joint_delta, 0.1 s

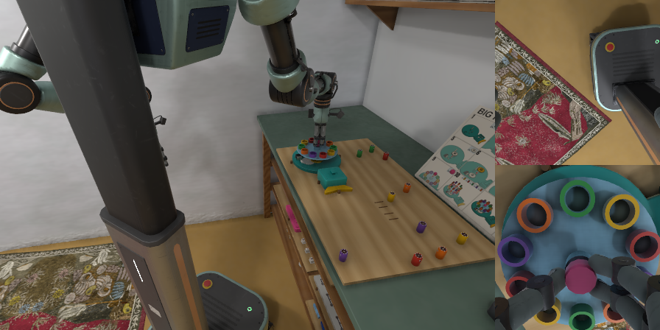R joints 30 -3 52 -3 -83 159, 565 -210 100, 0 0 -100, -92 -38 0, 16, tips 0 -16 145, 12 17 146, -12 16 146. L joints -48 16 127 11 -77 90, 160 282 110, 0 0 -100, -17 -99 0, 126, tips 0 75 145, 12 -74 147, -12 -74 147. Torso joints 919. Base. Camera -376 -492 608, 70 47 -54, 53 -85 -4

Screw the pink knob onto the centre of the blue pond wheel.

R501501499501499570499t500499500i500501500m500501500 L500500500500499500500 B500500500
